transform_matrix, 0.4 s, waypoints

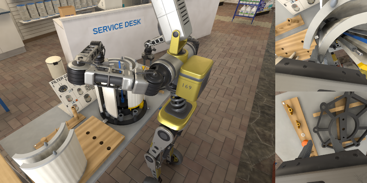R 486 -436 122, 0 0 -100, -100 -1 0, 60. L 443 166 321, 0 0 -100, -55 -84 0, 19. Base. Camera -227 696 887, 46 -62 -63, -81 -59 0
right matrix: 0.005 -1.000 -0.003 0.486 -1.000 -0.005 0.001 -0.436 -0.001 0.003 -1.000 0.122; gripper: 0.060
left matrix: 0.837 -0.547 0.004 0.443 -0.547 -0.837 0.002 0.166 0.002 -0.004 -1.000 0.321; gripper: 0.019
base: 0.000 0.000 0.000

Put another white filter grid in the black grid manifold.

right matrix: 0.005 -1.000 -0.002 0.486 -1.000 -0.005 0.001 -0.436 -0.001 0.002 -1.000 0.122
left matrix: 0.837 -0.547 0.003 0.443 -0.547 -0.837 0.001 0.166 0.002 -0.002 -1.000 0.312; gripper: 0.000
